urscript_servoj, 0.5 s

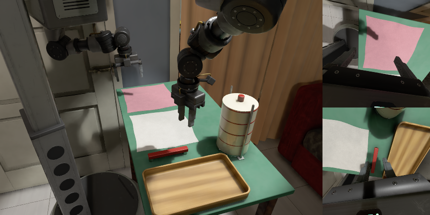R joints 68 64 -118 125 -53 -34 140, 276 -386 158, 0 0 -100, 3 -100 0, 36. L joints -2 10 -42 113 13 -102 95, 332 105 121, 9 0 -100, 90 -42 8, 110. Torso joints 945. Base. Camera -169 -852 625, 49 68 -54, 80 -60 -1
servoj([1.1830, 1.1186, -2.0646, 2.1866, -0.9177, -0.5971, 2.4496]) # right
rq_move(171) # right
servoj([-0.0287, 0.1706, -0.7373, 1.9796, 0.2256, -1.7845, 1.6640]) # left
rq_move(0) # left
set_torso([0.945])
set_base([0.000, 0.000, 0.0000])

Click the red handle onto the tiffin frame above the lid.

servoj([0.9654, 1.0801, -2.0720, 2.1613, -0.7268, -0.7565, 2.6933]) # right
set_base([0.000, 0.000, 0.0001])
